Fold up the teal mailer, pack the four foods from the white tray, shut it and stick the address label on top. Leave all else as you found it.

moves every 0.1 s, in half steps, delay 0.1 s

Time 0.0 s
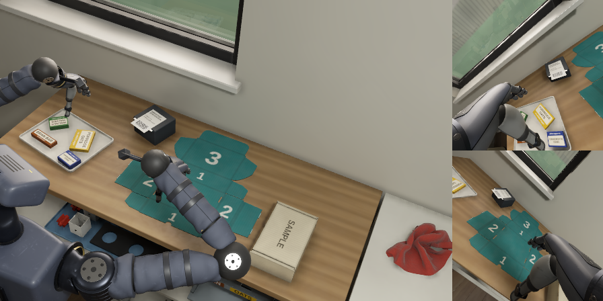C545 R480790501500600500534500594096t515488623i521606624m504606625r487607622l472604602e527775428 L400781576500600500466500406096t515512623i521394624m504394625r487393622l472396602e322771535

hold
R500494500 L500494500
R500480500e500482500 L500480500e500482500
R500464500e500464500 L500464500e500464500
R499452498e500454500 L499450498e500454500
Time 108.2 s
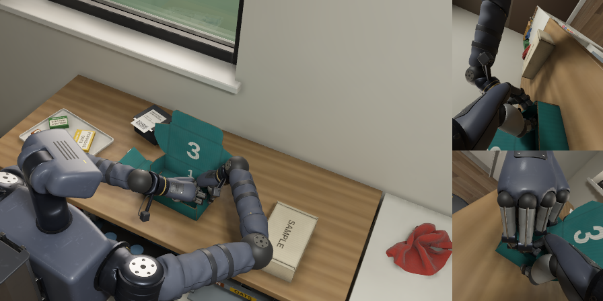C545 R511838529508600499412507547005t516537623i522558624m506557622r490544555l478542551e544786445 L500827519532582547405526520026t515473625i523432625m506433625r490460566l478461559e390806535

R505536496t501511496i500498499m500498500 L497536509
R505534496i500499500 L499544509i501504500
Rt501510497m500498500 L499548509i501505500
R506532498m500498500 L499550511i502506500
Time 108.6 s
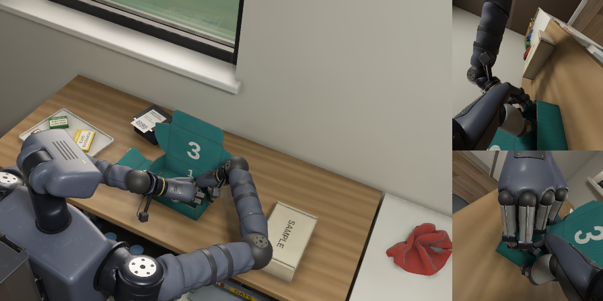C545 R511838529508600499412508547006t515537623i523559624m506558623r490544555l478542551e544787445 L499827519535581547406528520027t515473625i523430625m506433625r490460566l478461559e388807535

R506530498t501509498 Li502507500
Ri500499499 Li502508500
Rt501509497m500498499
Li502510499
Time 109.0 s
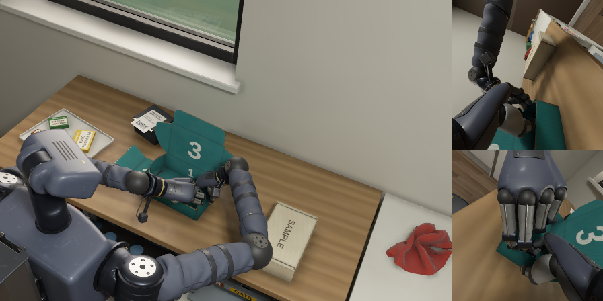C545 R511839529508600499412508547007t515536623i523559624m506558623r490544554l478542551e544787445 L499827519536581547407529520027t515473625i523429626m506433625r490460566l478461559e388808535

Ri500499500m500499500 Li502511499
Li502512499
Rt502512496i499497499m500497499r499499502 Li502513498
Rt503523490i499492497m500492496l500500501 L496548514i502513498
Rt504530485i498488495m499488494 L495548516i502514497
R504526501r500500502 L493546517i502515497
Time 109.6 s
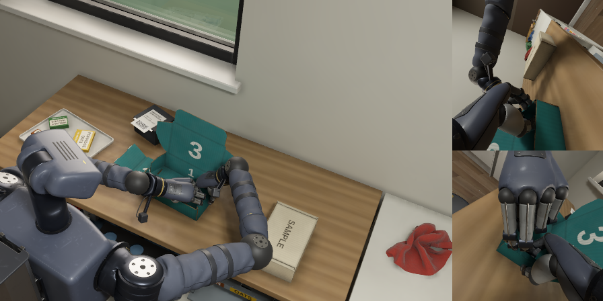C545 R511839529509600499412508547005t515537623i523557623m506557623r489543554l478542551e544787445 L499827519536581547407530520028t515473625i524429626m506433625r490460566l478461559e388808535

Rt504531485i498489496m499489495l501500500 L492546515i501516497
Li500518496
R504524501i499489496 Li500519496
Rr500500501
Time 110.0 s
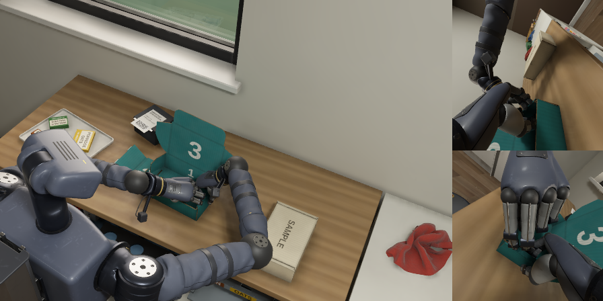C545 R511839529509600498412509547004t515537623i522556623m505556623r490543554l478542551e544786445 L499827519536581547407530520028t515473625i525428626m506433625r490460566l478461559e387808535

R504524501495502504500 Li499520495
Li499521495
Li498522494
L494548513i498522494
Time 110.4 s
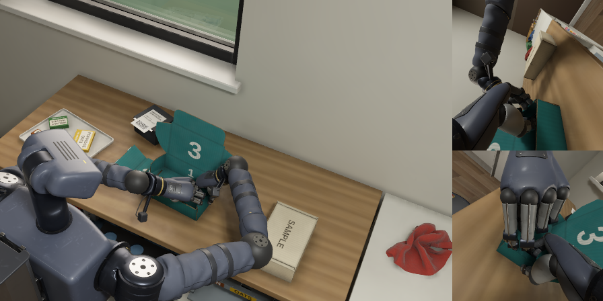C545 R511839529509600498412509546004t515537623i523556623m505556623r490544554l478542551e544786445 L499827519536581547407530520027t515473625i525429626m506433625r490460566l478461559e387808535

Li498523494
Li498523493
Li498524493
Rt504529486i499491496m501491495
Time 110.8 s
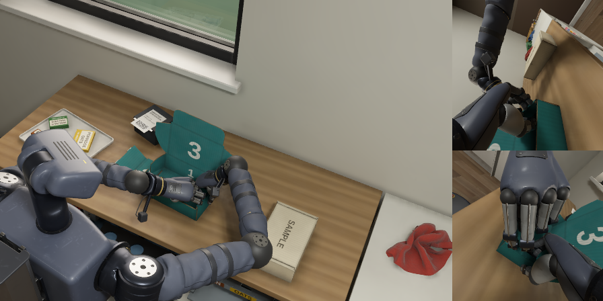C545 R511839529509600498412509546004t515537623i523556623m505556623r490544555l478542551e544786446 L499827519536581547407530520027t515473625i525430626m506433625r490460566l478461559e387808535

Rt504525489i499493497m501493497 L492552513i497525493
Rt503522491i499495498m500495498 L488556515i497525492
Rt503520492i499496498 Li497526492
Rt503519493m499496498 L489558516
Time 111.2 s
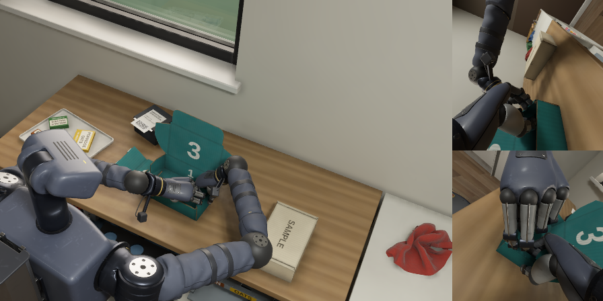C545 R511839529510600498412509546005t515536623i523556623m506556623r490544555l478542551e544786446 L499827519537581546407531520027t515473625i524429626m506433625r490460566l478461559e386808535

R506526500t503518493i499497499m500496498 Li497527491
Rt502517493 Li497528491
Rt502517494m500497498 L490558516499498517500i497529490
Rt502516494
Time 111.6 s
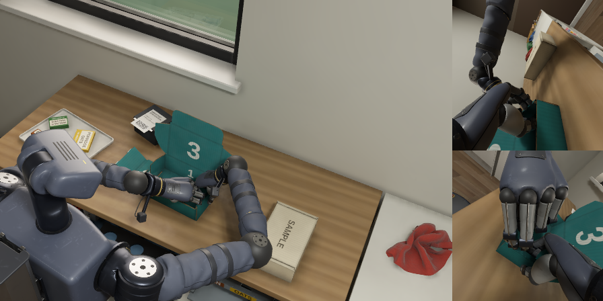C545 R511839529509600498412509546005t515536623i522557624m506556623r490544555l478542551e544786446 L499827519537580546407531521027t515473625i524429626m506433625r490460566l478461559e386808535

Ri500497499 Li497530489
Li497531489
R506524500t502519493i500496498m500495498
R506516500t504528487i499491496m500491495r500499501
R504506501496504506500t504529486 L489558512
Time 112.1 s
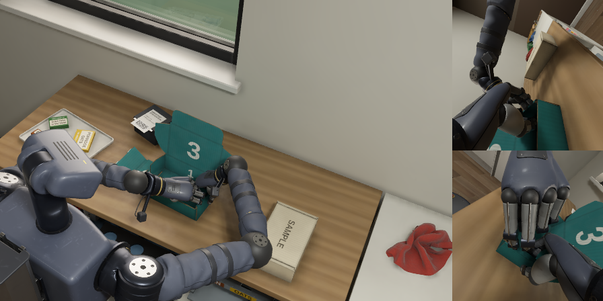C545 R511839529509600498412509546005t515536623i523556623m506556623r490544555l478542551e544786446 L499827520538580546407532520027t515473625i526430626m506433625r490460566l478461559e386808535

R503500501498504507500t504530486i498490496m499490495 L490558509
R503492503t503523490i498492497m499492496 L490556509i494530489
R501488504500502506500t501508497i500498499m500497499r500499500 L490552509
R499486504500502506500t501500500i501500500m501500500r500500499 L490550508i493528489
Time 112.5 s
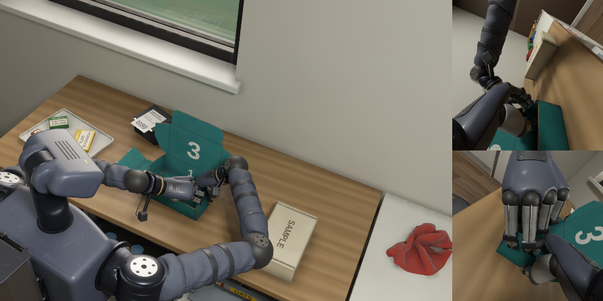C545 R511838529508600497412508547004t515537623i522556624m506556623r490544556l478542551e544786445 L500827520537581546407532520025t515473625i527433625m506433625r490460566l478461559e387808535

R500486506t500498500i500500499m500501499 L490548508
R502490506t499499500i499497499m500498499 L493542511
R502496506499500503500t499498500i499497499m500500499 L495532510i499514494
Rt499496500i500499499m500503500 L497526509i501509497
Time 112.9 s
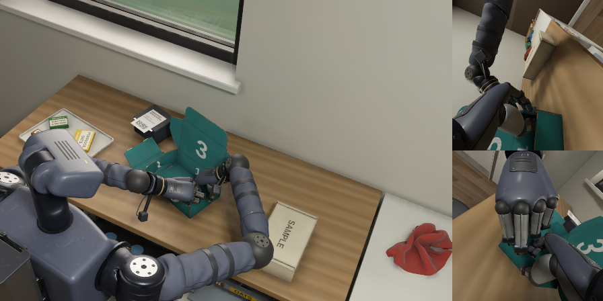C545 R510835529505600498412506547008t515535623i523561624m507557623r490544555l478542551e544786445 L500827519534582546406528520018t515473625i520448620m506433625r490460566l478461559e388807535

L498514507i501506499
Rt500498500m500502500 L499504504i501504500
Ri499498499 L501496502i501500501
Ri499498498 L503488501i502497502
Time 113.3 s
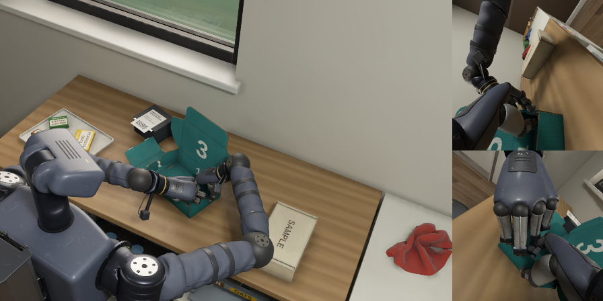C545 R510835530504600497412505547014t515532623i524562624m507560623r490544555l478542551e544786445 L500827520531583546405525520017t515473625i522449621m506433625r490460566l478461559e390805536

Ri499497498 Li502494503
Li502490503
Li500489503
Rt500502500 Li500491502
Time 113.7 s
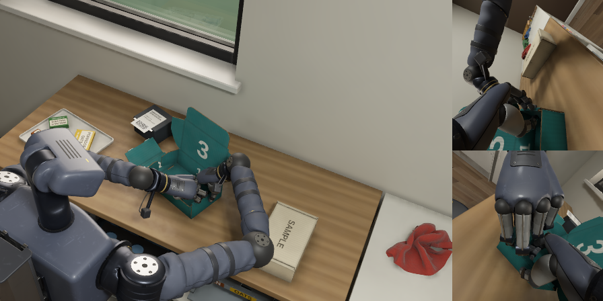C545 R510835530505600497412505547015t515531624i523561623m507560623r490544555l478542551e544786445 L500825520530583546405524519021t515473625i525441624m506433625r490460566l478461559e391805536

Ri500497500 Li499495501
Rt500503499 L500500500
R499502498 L499498498
R499502496t500503499 L499496496
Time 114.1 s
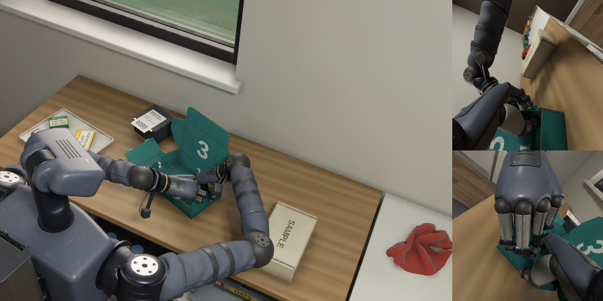C545 R510835530505600497412505547014t515531624i523561623m507560623r490544555l478542551e544786445 L500825520530583546405524519025t515473625i524434626m506433625r490460566l478461559e391804536

Rt500504499
hold
Ri500497500 L498500501
hold
